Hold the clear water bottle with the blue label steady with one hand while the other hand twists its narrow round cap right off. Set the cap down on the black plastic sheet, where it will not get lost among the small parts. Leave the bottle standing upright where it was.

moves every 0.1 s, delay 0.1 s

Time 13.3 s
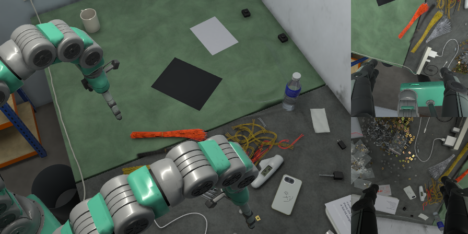C558 R510764340500600500439500579126t500425646i512574647m488574647e455682312 L417753424500600500561500421126t500575645i512426647m488426647e369676384

hold
R501501502501500499500 L501500501500502500500
R502504506502500497500 L503502501500504500500
R504508512503499495500 L506503502500508500500
R506514518503499494500 L508504503500511500500
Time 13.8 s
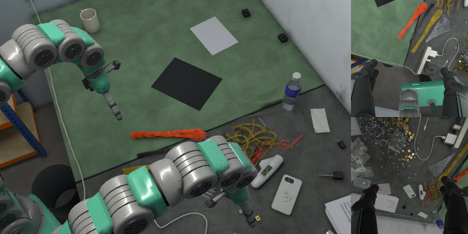C558 R511765342503600502439500579126t500425646i512574647m488574647e455682312 L418754424500600500558500418126t500575645i512426647m488426647e370676385

R509520526505499492500 L511506504500515500500
R511524534507498490500 L513507505500518500500
R513527540508498488500 L515509506500520500500
R514530542508498488500 L517510507500520500500
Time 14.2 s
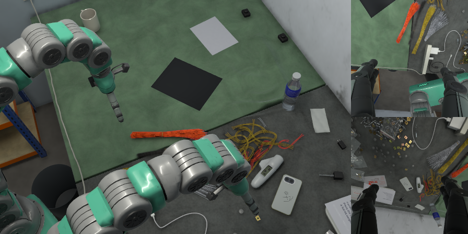C558 R515773354514599509437501578126t500425646i512574647m488574647e453685316 L423756426500600500538500408126t500575645i512426647m488426647e373677388

R516530543509498488500 L519512508500520500500
R517529544509498487500 L522514508500520499500
R516530543509498488500 L523514508500521499500
R516530543509498488500 L523514509500521500500
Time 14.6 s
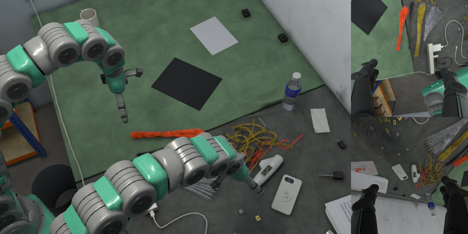C558 R522786372529594520436503577126t500425646i512574647m488574647e454692325 L431761430500600500510500400126t500575645i512426647m488426647e380681393

R517529543510498488500 L523514509500520500500
R517530544510498488500 L524514510501520499500
R517529543510498489500 L524513509501520499500
R518529543510497489500 L523514509500520500500
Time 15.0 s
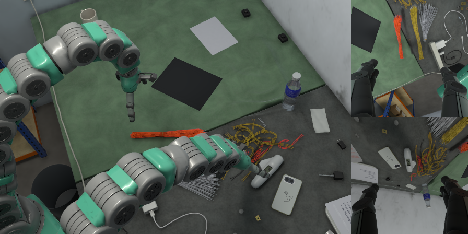C558 R529798390542585532434504575126t500425646i512574647m488574647e457702334 L441767434500600500480500402126t500575645i512426647m488426647e388686398

R518529544510497488500t500502501i500498501m500498501 L523514509500520500500
R519529544510498488500t500506503i500495502m500495502 L524513509500521499500
R520527544511498489500t500502500i500499500m500499500 L524514509500521499500
R521528544511497489500t500508503i500494502m500494502 L524515509500520500500
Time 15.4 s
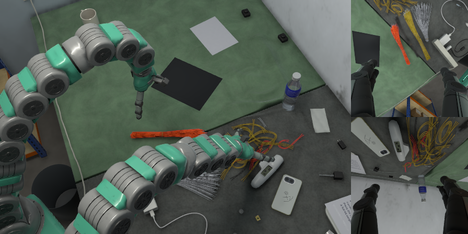C558 R536809408552573544432504574126t500428647i512571648m488571648e463714345 L451772437500600500453500412126t500575645i512426647m488426647e397692403

R521526544511497489500t500499498i500500499m500500499 L524513509501520500500
R522527544511498490500t500501500i500499500m500499500e525544523 L524513509501520500500
R523525544511498490500t500507502i500494502m500494502 L523515509500520500500
R525526543511498489500t500499499i500500499m500500499 L524514509500520499500
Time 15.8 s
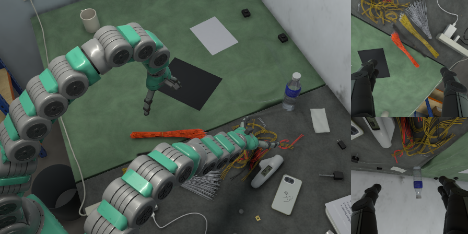C558 R545819427559558556430502572123t500430647i512569648m488569648e471731356 L460778441499600500429499429126t500575645i512426647m488426647e408700406

R525524543511497489500t500501498i500499498m500499498 L523513509500520499500
R527522543511497490500i500501498m500501498 L520513508500521500500
R527522542511497490500t500502499i500498499m500498499 L518510507500521500500
R528518541512497490500t500503500i500499500m500499500 L515510506500520500500
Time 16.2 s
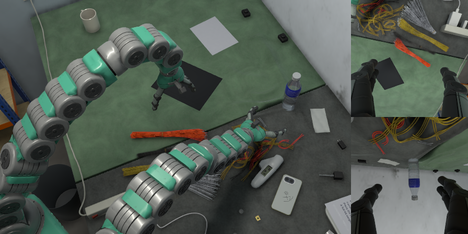C558 R556828445564541565428502569118t500432646i512567647m488567647e481751365 L469783445500600500412500453126t500575645i512426647m488426647e416708410

R526515535511498491500t500510502i500492502m500492502 L513508505500518500500
R523511528510498492500t500502500i500498500m500498500 L512505505500516499500
R517507521508498493500t500502499i500497499m500497499 L509505503500513499500
R513504514506498495500i500499499m500499499 L506505502500509500500
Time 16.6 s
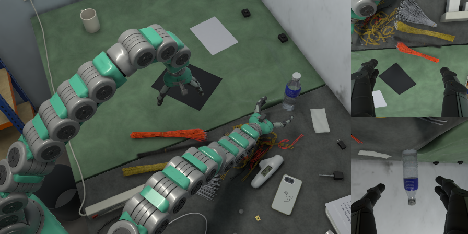C558 R566833459565525572426500567107t500438647i512562648m488562648e488772373 L475786447500600500403500476126t500575645i512426647m488426647e422713412

R507503508504499497500t500501499i500498499m500498499 L504502502500505500500
Rt500506501i500495501m500495501 L502501501
Rt500514502i500489502m500489502
Rt500502500i500498500m500498500 L500499500500500500500
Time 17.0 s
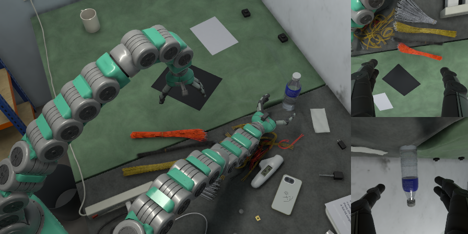C558 R568834462565519573425500567102t500440646i512559647m488559647e490780374 L476787447500600500402500483126t500575645i512426647m488426647e424716413

Rt500496499i500502499m500502499 Lt500499500i500501500m500501500
R502500502t500493499i500504499m500504499 L500500500t500498501i500502501m500502501
R504500504t500502500i500498500m500498500 Lt500492503i500506502m500506502
R508500509t500503500i500498500m500498500 Lt500495500i500505500m500505500
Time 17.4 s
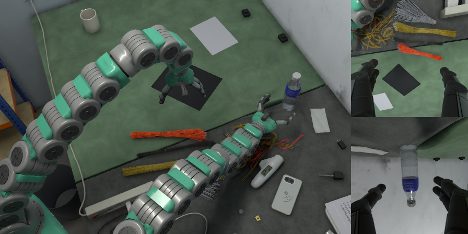C558 R569834462565519573425500567101t500440646i512558647m488558647e490780374 L476787447500600500402500483126t500574646i512427647m488427647e424716413

R513499515t500505500i500496500m500496500 Lt500494502i500505502m500505502
R517499520t500504499i500497499m500497499 Lt500502498i500499499m500499499
R519501522i500497499m500497499 Lt500499499i500502499m500502499
R519498522i500496500m500496500 Lt500499498i500501498m500501498
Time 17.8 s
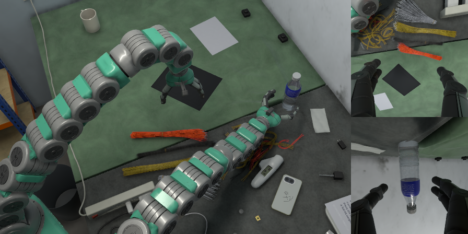C558 R574834469565519573425500567091t500446646i512554647m488554647e493786377 L476787447500600500402500483120t500569647i512431648m488431648e424716413

R516500519t500502500i500495500m500495500 Lt500497499i500502499m500502499
R514499517t500503500i500494500m500494500 Lt500496499i500503499m500503499
R511500514 Li500505500m500505500
R507499509t500503500i500495500m500495500 Lt500497500i500505500m500505500
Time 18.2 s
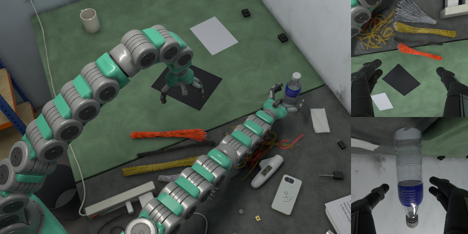C558 R581834476565519573425500567083t500448645i512548646m488548646e495800380 L476787447500600500402500483113t500565645i512435647m488435647e424715413

R503499504t500503500i500497500m500497500 Lt500497500
Lt500499501i500503501m500502501
R501498501t500503500 Lt500502500i500501500m500501500
Ri500497500m500497500 Lt500500501i500502500m500502500
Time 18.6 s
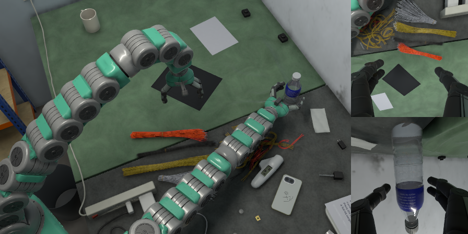C558 R582834478565519573425500567077t500451645i512545646m488545646e495810380 L476787447500600500402500483107t500563646i512439647m488439647e424716413

Rt500499500i500499500m500499500 Lt500492502i500506501m500507501
Rt500504500i500495500m500495500 Lt500498500i500499500m500499500
Ri500495500m500495500 Lm500498500
Rt500505500i500495500m500495500 Li500497499m500497499
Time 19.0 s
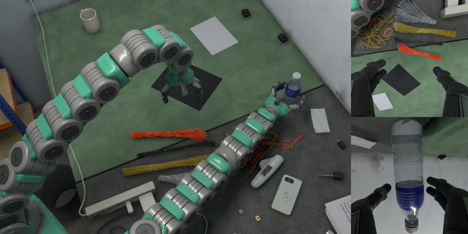C558 R582833478565519573425500567072t500453645i512543646m488543646e495811380 L476787447500600500402500483101t500560647i512442647m488442647e424716413

Rt500505500i500495500m500495500 Lt500501499
Rt500505500i500495500m500495500
Rt500505500i500495500m500495500
Rt500505500i500495500m500495500
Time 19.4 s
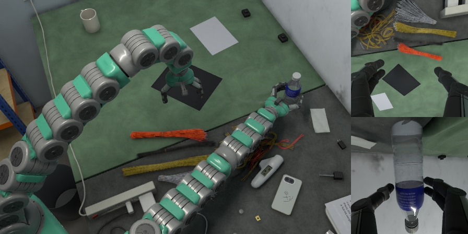C558 R582833478565519573425500567061t500459645i512537646m488537646e495811380 L476787447500600500402500483104t500562646i512440647m488440647e424716413

Rt500505500i500495500m500495500
Rt500500501i500495500m500499500
Rt500506499m500496499
Rt500515497i500490498m500490498
